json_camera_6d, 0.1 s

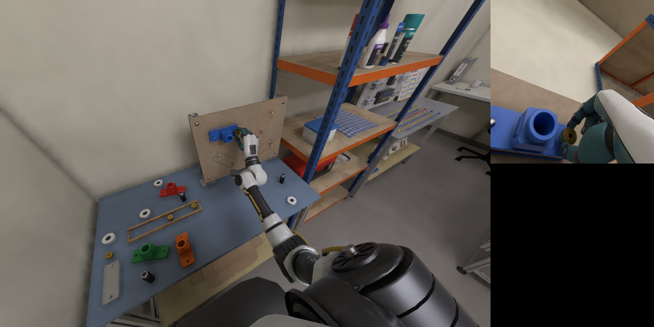R -34 -138 745, -49 -59 64, 27 -80 -53, 10, tips 14 29 124, 16 64 126, 7 44 74, -10 41 65, -21 40 59. Base. Head -30 42. Camera 1544, 0 -74 -67
{"arm": {"position": [-0.034, -0.138, 0.745], "rotation": [-0.827, 0.087, -0.556, 0.270, -0.805, -0.529], "gripper": 0.010, "thumb": [0.014, 0.029, 0.124], "index": [0.016, 0.064, 0.126], "middle": [0.007, 0.044, 0.074], "ring": [-0.010, 0.041, 0.065], "little": [-0.021, 0.040, 0.059]}, "base": [0.000, 0.000, 0.000], "head": [-0.521, 0.732]}

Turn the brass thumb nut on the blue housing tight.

{"arm": {"position": [-0.034, -0.137, 0.745], "rotation": [-0.827, 0.086, -0.556, 0.271, -0.805, -0.528], "gripper": 0.012, "thumb": [0.016, 0.027, 0.124], "index": [0.015, 0.068, 0.126], "middle": [0.007, 0.044, 0.073], "ring": [-0.010, 0.041, 0.065], "little": [-0.021, 0.040, 0.060]}, "base": [0.000, 0.000, 0.000], "head": [-0.520, 0.732]}
